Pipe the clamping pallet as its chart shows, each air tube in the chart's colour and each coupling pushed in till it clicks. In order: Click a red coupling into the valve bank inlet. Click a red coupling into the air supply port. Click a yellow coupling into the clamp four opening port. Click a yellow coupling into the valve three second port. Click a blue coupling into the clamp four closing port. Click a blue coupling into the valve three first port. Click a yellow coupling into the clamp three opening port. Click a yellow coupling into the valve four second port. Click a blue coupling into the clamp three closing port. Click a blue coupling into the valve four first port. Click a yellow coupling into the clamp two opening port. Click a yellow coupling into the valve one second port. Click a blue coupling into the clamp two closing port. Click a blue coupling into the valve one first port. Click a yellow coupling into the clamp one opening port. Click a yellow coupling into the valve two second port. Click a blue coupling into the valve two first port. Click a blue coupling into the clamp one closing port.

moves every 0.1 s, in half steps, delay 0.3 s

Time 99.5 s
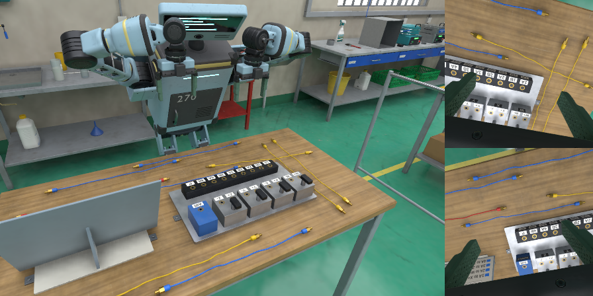C532 R464590478501600500588499547110e389553474 L530599502501600500588499548110e583558556

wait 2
L499500496498500500500
L500502490494502501500
L498504482490502502500
L499504476488504501500
L498504470484504501500e500498502
L497504464480506502500e501496504
L497502456476508501500e500498502
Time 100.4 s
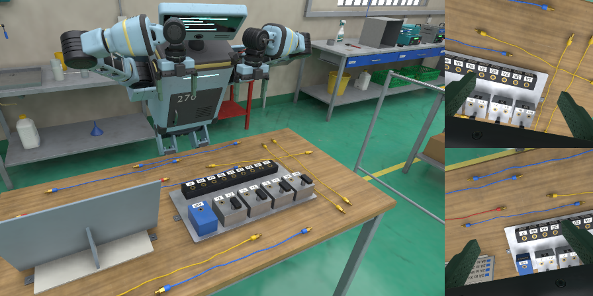C532 R464590478501600500588499547110e389553474 L530599500500600495588503547110e583559556

L498500449474510501500e502502502
L496496444469512500500e502502502
L496492440465514499500e505504503
L493488438463516498500e505504503
L490484435461520498500e505504503
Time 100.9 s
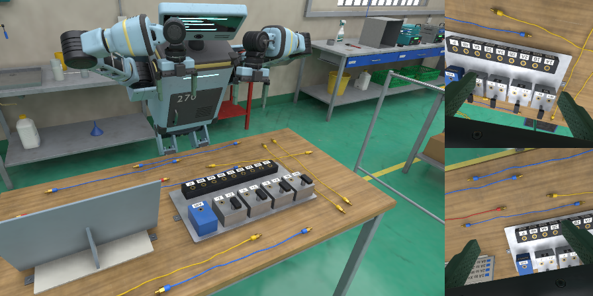C532 R464590478501600500588499547110e389553475 L529600488497597475591512539110e583559557

L488478433456524497500e505502505
L486472435454526493500e507506505
L483464438453528491500e505504503
L477458441451532490500e505504505
L473452448448536486500e505504505
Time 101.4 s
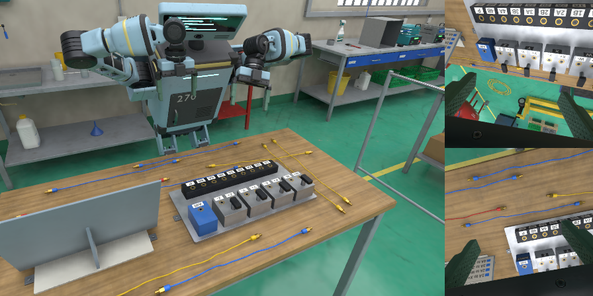C532 R464590478501600500588499547110e389553475 L527595470492582443597520515110e584559557

L467450458447538482500e507506505
L459444468445540481500e507506505
L453446481444542479500e505506503
L446450495446546477500e505506503
L440452508446550475500e505506503
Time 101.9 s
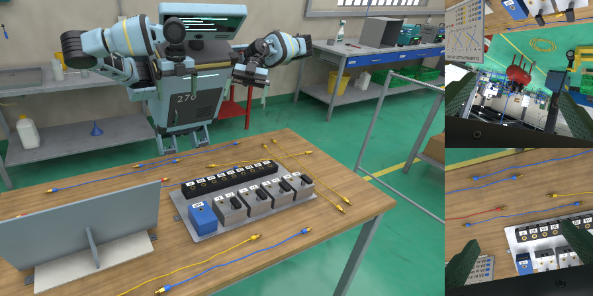C532 R464590478501600500588499547110e389553475 L519583456477550417597505476110e585561558

L436462524447552472500e507508505
L433472541447552470500e507508505
L432482555446554468500
L434498567450556468500
L442516574457556468500
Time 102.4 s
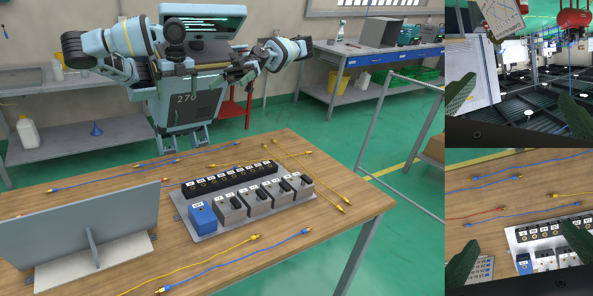C532 R464591478501600500588499547110e389554474 L503571458445516418573462443110e587562559

L451532578466556472500e503500504
L463548577476554474500e502504500
L475562577487552476500
L486572581493552475500
L493578581494554473500
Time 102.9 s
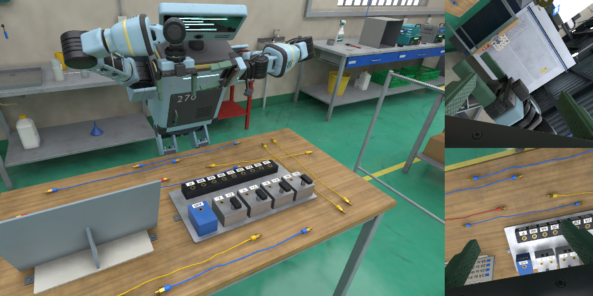C532 R464590478501600500588499547110e389554474 L488574477413509451525423441110e588563560

L494590577491558465500
L496606568485562460500e471500461
L504614558485562456500e467510452
L519614551487560456500e463506452
L534608546489560455500e460500455
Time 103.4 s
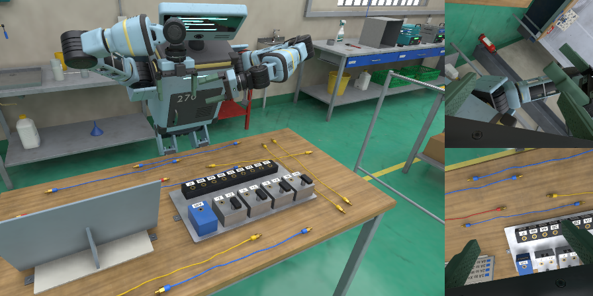C532 R464590478501600500588499547110e389553474 L485596499405533497473418450110e586562559

L546600542493556457500e460504457
L556592533497554456500e463508461
L565580525497550458500e464506465
L569568518499548457500e465504469
L570556510500544459500e465508469
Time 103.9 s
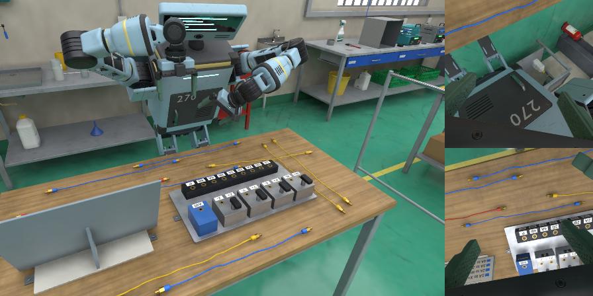C532 R464591478501600500588499547110e389553474 L493625512436567538424436487110e577563547

L566544504502540463500e468506474
L566534501502536463500e466504474
L561526497503532465500e471504479
L554518495504528469500e474506481
L549512492502524471500e476504485
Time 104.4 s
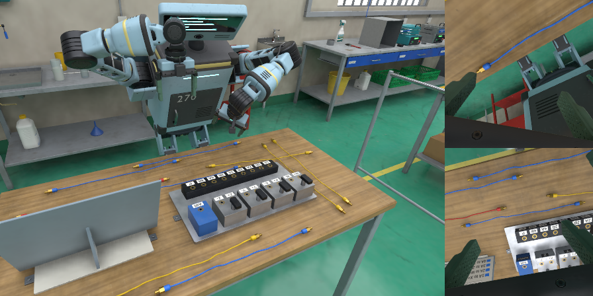C532 R464590478501600500588499547110e389553474 L512641515485582555408468523110e568566539

L543506491503520475500e479504486
L535504491504516479500e483508487
L529500490502514481500e483504489
L523500493501510485500e489500494
L515500495500508490500e493502495
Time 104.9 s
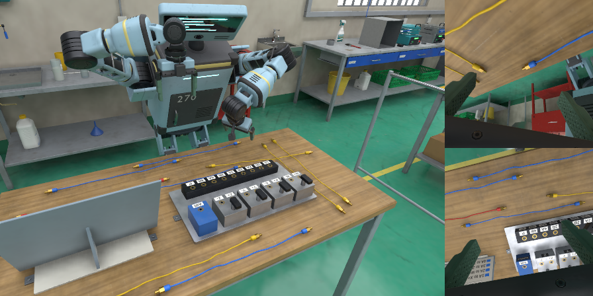C532 R464590478501600500588499547110e389554474 L525644513520580557410491543110e562567534

L508500498501504494500e495502497
hold
L502500500
hold
hold
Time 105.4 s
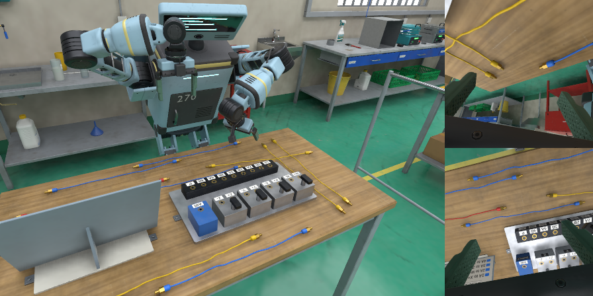C532 R464590478501600500588499547110e389553475 L530644512532577556413500550110e559568532

hold
B503498496
B508492489
B514485479
L497502495 B520479470
B525474462
B529469456
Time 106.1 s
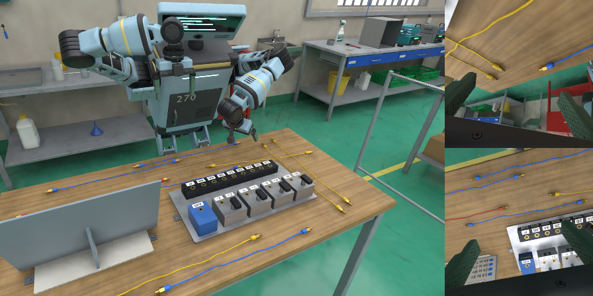C532 R461590476501600500589499545110e387553474 L528644508533577555414500552110e558568529

B532466451
B533464449
B534463448
B533465450
B531467452
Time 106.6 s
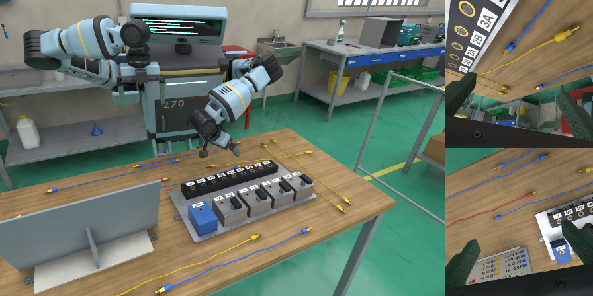C532 R436590457501600500595499531110e364553467 L507644478541577549424500564110e541568497

B527471457
B524474463
B519480472
B513487481
B506494490
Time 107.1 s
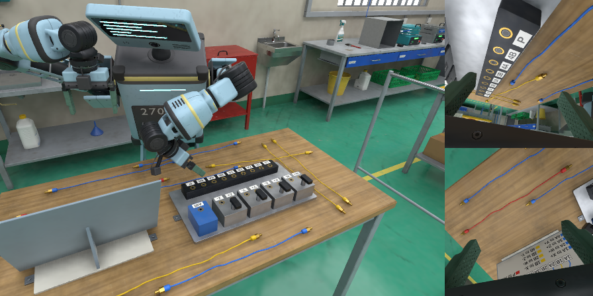C532 R404591440501600500599499513110e335553463 L477644448550577541436500577110e514568460

hold
hold
hold
hold
R497504496500502500495 L498500498500500500494
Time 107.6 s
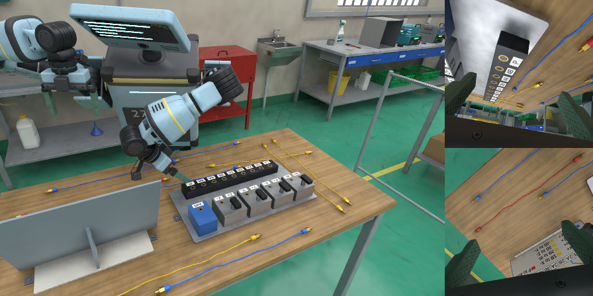C532 R395590437501600500600499508110e324553463 L469644442551577539440500580110e503568449

R491512494496506503500 L495500505
R479526486493512504486 L488500511500500500487
R464542477487520507500 L479500517
R453554471483528508490 L472500522500500500488
R451558469482530510500 L470500525
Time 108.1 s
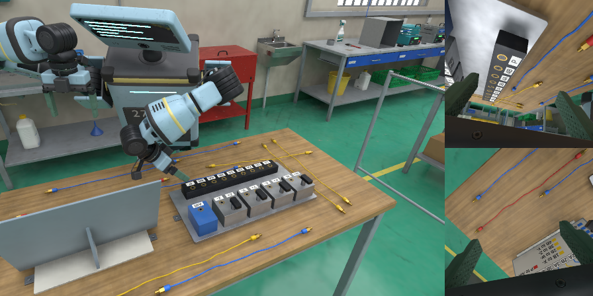C532 R394592436500600498600501505098e324554464 L468644442551577538440500580097e503568449

R453558469482530510491e476520511 L472500524500500500489
R453556469482530510500e480518510 L474500524
R451556469482530510490e481520508 L472500524500498500488
R453556469482530510500 L470500523
R453554471482530510491 L472502522500500500489
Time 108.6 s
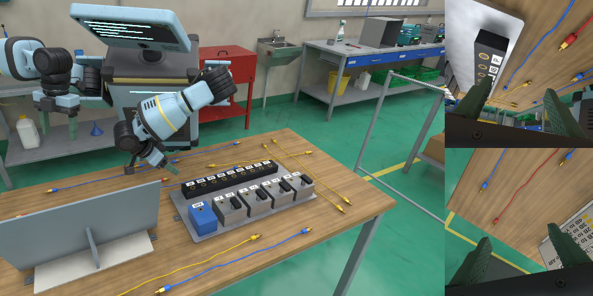C532 R381607428489598485597508479076e317560466 L461644448551577538440500580070e499568449

R453554471482530510500 L472506522
R453554471481530508490 L472506524502500500490
R451556471481530508500 L472510524
R451556471482530510491 L475514519500500500493
R451556471482530510500e500520492 L479522517
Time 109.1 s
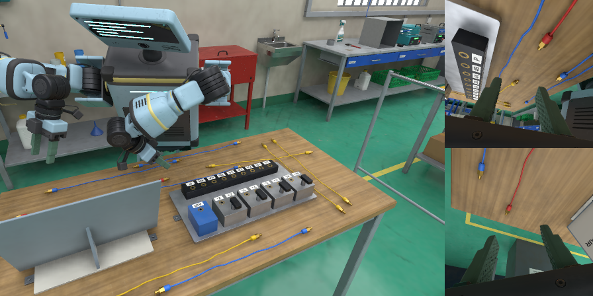C532 R368622420474593474586510451050e313566467 L453645455551577539440500580039e493568449

R453554471484530510491e502520489 L484528513
R453560473484530510500e507522484 L489532508500498500500
R456566476482530510496 L495534503
R465578481482528510500 L498536500
R475588489484526510500 L500536500
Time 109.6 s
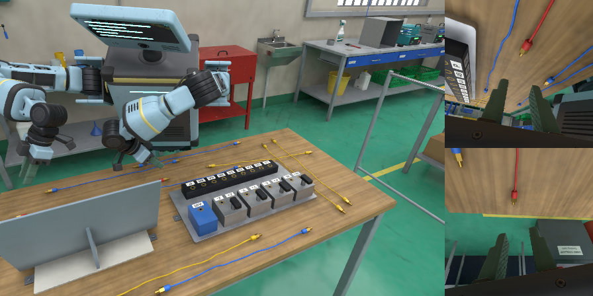C532 R355637412458585470567507427029e312573465 L447651460551576539440500580029e487572448

R487576495489518506500 L502530500
R498556498493512504500 L500520500
R500530502 L500510500
R500510502498502500500
R500500500
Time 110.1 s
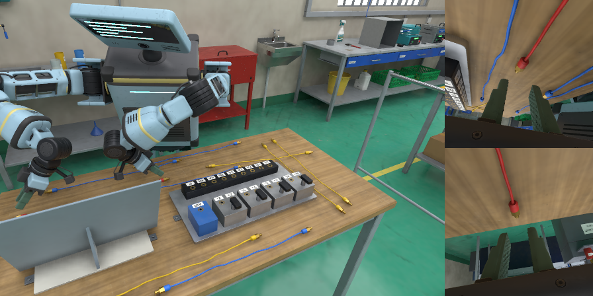C532 R348658408444577470549501413025e316582458 L447659460551576539439500579029e485578447

hold
R500502500 L500502502
R498516498 L503518504
R495530497500502500500 L508534507
R493534497e498530498 L508538507
R493530497 L507532505
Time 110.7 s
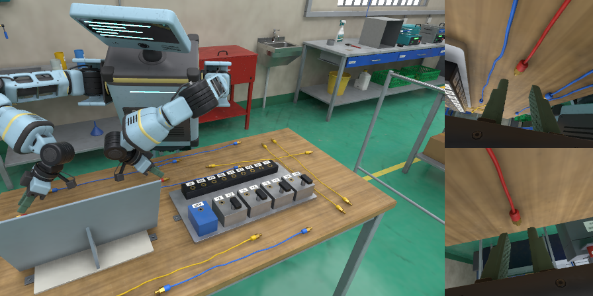C532 R348661409443577470547500412025e318584456 L447661460551577539439500579029e485579447

R494524499 L505524505e511524496
R498516498 L505518503e513526495
R500508498 Le505518497
hold
hold
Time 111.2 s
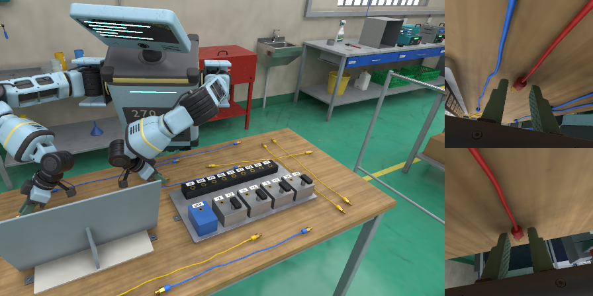C532 R346669408443577471546500411025e318590456 L449669462551576539439500579029e485585446

R498500500500500500475 L500500500500498500471
R500500500
L500500500500500500500
hold
hold
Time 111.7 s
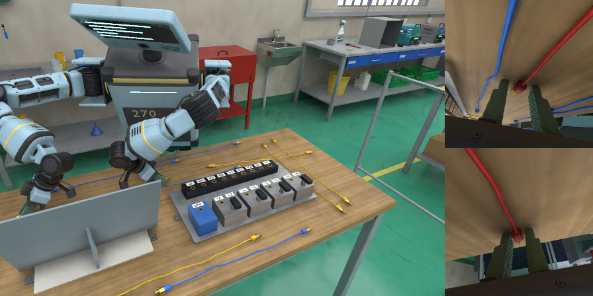C532 R346669408443576470546500411016e318590455 L449670461551576540439500579021e486587446

hold
R500478500501504494500 L500482500497500505500
R502454502501506485500 L498460498494500509500
R511426504499510478500 L499436496491502514500
R522416508501514473500 L501424494488502519500
R550424514502514469500 L509428484484502522500
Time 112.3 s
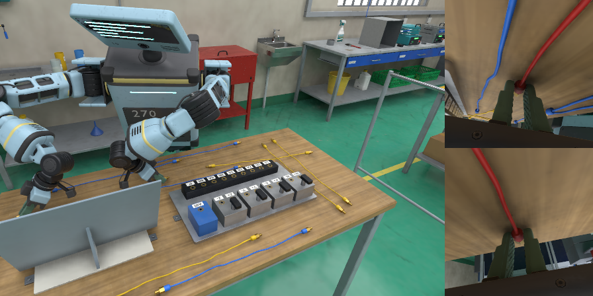C532 R346668408444577471545500411015e317590456 L449669461550577539439500579014e487586446

R578446522502514469500e507474496 L521440473485504524500
R598468527502514469500e523478481 L529458465483504526500
R608480526502514469500 L535470460483502526500
R610486528502514469500 L536478456483502526500
R609490530502514469500 L538482455483504524500
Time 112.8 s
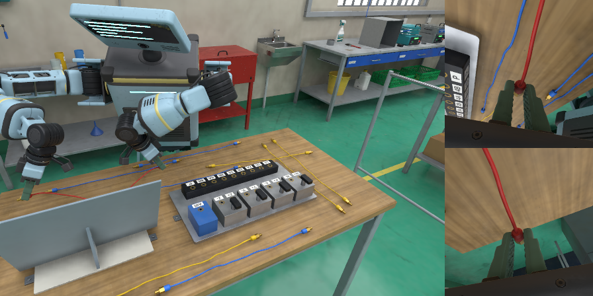C532 R356649411462590477533490406015e313582461 L451651458536589527441499581014e501570448

R609488530502514469500 L537482453483504526500e584488529
R608488528502514469500 L537484453483502526500
R610488528502514469500e539494471 L538484455483502526500
R611488530502514469500e543498471 L538482455481504526500
R610486528499514467500e543502473 L538482455481504526500
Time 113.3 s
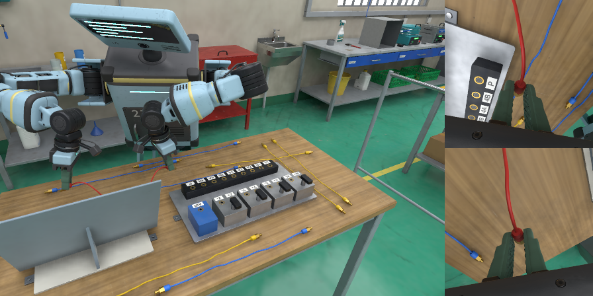C532 R386645418486597481517483403015e321581454 L460644446513599511444498583014e525564454

R610486528499514467500e541506473 L536482456483502526500
R610484528501514467500e548504474 L535480454483502526500
R610486528501512467500e552504475 L538482455481504526500
R612484526499512467500 L538480455481504526500
R610486528502514469500 L538482455483502526500
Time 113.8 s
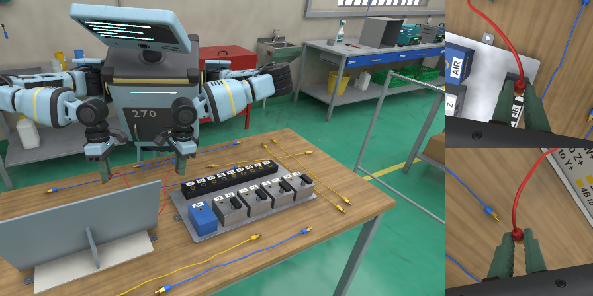C532 R416641426512597481498481402015e333580446 L471640434488599495447498584014e547567464

R608484526502514469500 L536480456483502526500
R608482526500514469500 L538478455483502526500
R608484528500514469500e567512480 L538480455481504526500
R610484526499514467500e570514483 L538482455481504526500
R605494525501514467500 L533496460483504526500
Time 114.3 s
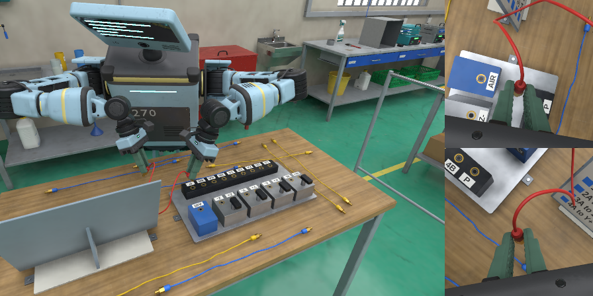C532 R445637433537591479481485403015e349583438 L481634422465591480449499586014e563575477

R597506523501514467500 L527512464483502526500
R571540516499514467500 L517544474483502524500
R543566509500512469500 L507564486484502522500
R519570504501510475500e495590507 L501564494489502517500
R504556499501508484500e489566508 L500546498492500512500
